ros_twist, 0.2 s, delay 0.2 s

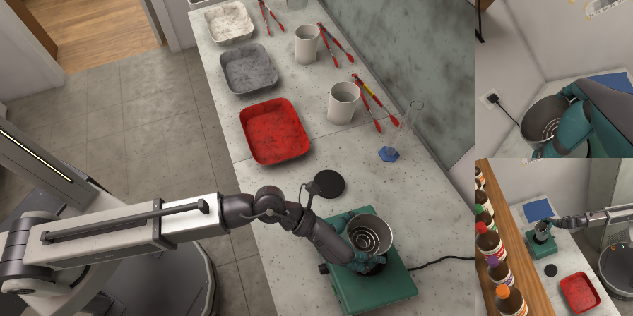R 731 403 216, 63 62 -48, 71 -71 2, 87, tips 13 -8 122, 21 96 121, 4 92 123, -13 90 120, -28 91 103. Camera 655 152 903, -36 38 -85, 86 50 -14

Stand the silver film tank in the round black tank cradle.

twist: {linear: {x: 0.007, y: 0.000, z: -0.007}, angular: {x: 0.00, y: 0.00, z: 0.00}}
gripper: {position: 0.071}
thumb: {thumb_x: 0.000, thumb_y: 0.000, thumb_z: 0.000}
index: {index_x: 0.000, index_y: 0.000, index_z: 0.000}
middle: {middle_x: 0.000, middle_y: 0.000, middle_z: 0.000}
ring: {ring_x: 0.000, ring_y: 0.000, ring_z: 0.000}
little: {little_x: 0.000, little_y: 0.000, little_z: 0.000}
